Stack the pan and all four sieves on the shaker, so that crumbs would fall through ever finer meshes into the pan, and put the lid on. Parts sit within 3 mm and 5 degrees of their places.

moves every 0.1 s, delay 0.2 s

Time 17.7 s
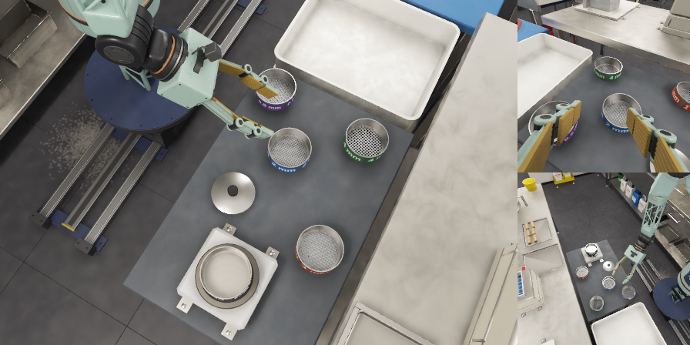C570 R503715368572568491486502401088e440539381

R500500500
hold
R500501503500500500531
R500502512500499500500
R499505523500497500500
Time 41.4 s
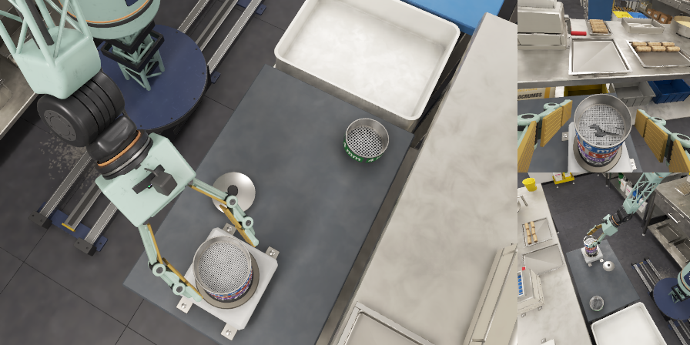C570 R483689282553566446429500430119e424530384

R522478527500496500500
R530489537500494500500
R534500540500493500500
R534505541500493499500
R534510541500492499500
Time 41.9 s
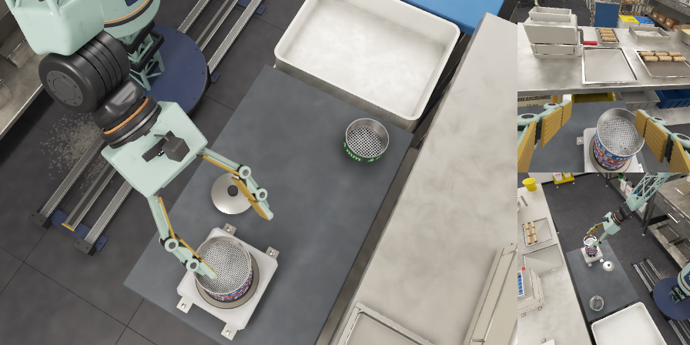C570 R491677292555566449432500427119e426521395

R534514542501492499500
R533515542501492499500
R532516540500492499500
R532518539500492499500
R532520539501492499500
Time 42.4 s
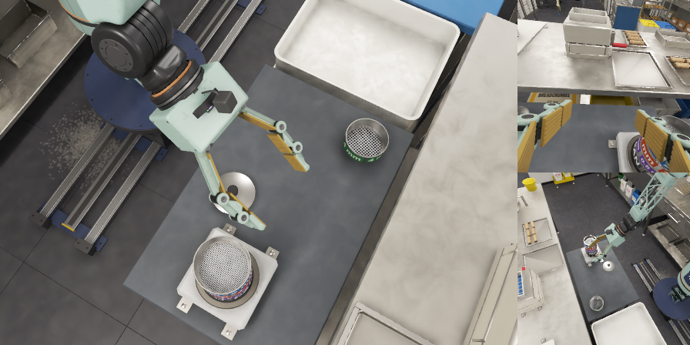C570 R509682313561565455441499419119e436521400

R532522538501492499500
R530524538501492499500
R530527537501492499500
R529527536500492499500
R528530535500492499500
